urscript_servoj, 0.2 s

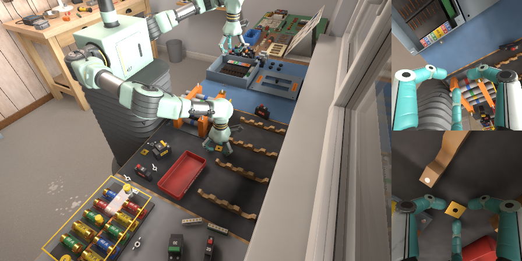R joints 89 13 -114 68 -104 79 -68, 583 -83 749, 0 0 -100, 15 -99 0, 45, tips 0 -30 133, 27 16 132, -27 15 132. L joints 112 60 -94 106 -120 127 2, 447 341 1010, 1 0 -100, 100 0 1, 42, tips 0 29 132, 25 -14 133, -25 -15 132. Torso joints 282. Base. Camera 812 -667 1492, -36 61 -70, 88 48 -4
servoj([1.5608, 0.2319, -1.9917, 1.1950, -1.8118, 1.3870, -1.1815]) # right
rq_move(173) # right
set_thumb([0.000, -0.030, 0.133]) # right
set_index([0.027, 0.016, 0.132]) # right
set_middle([-0.027, 0.015, 0.132]) # right
servoj([1.9622, 1.0447, -1.6417, 1.8421, -2.0962, 2.2083, 0.0352]) # left
rq_move(181) # left
set_thumb([0.000, 0.029, 0.132]) # left
set_index([0.025, -0.014, 0.133]) # left
set_middle([-0.025, -0.015, 0.132]) # left
set_torso([0.282])
set_base([0.000, 0.000, 0.0000])

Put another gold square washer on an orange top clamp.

servoj([1.5568, 0.2323, -1.9925, 1.1921, -1.8116, 1.3850, -1.1835]) # right
rq_move(179) # right
set_thumb([0.000, -0.029, 0.133]) # right
set_index([0.024, 0.014, 0.133]) # right
set_middle([-0.024, 0.013, 0.133]) # right
servoj([1.9617, 1.0434, -1.6422, 1.8396, -2.0963, 2.2079, 0.0342]) # left
rq_move(180) # left
set_thumb([0.000, 0.028, 0.132]) # left
set_middle([-0.024, -0.014, 0.132]) # left
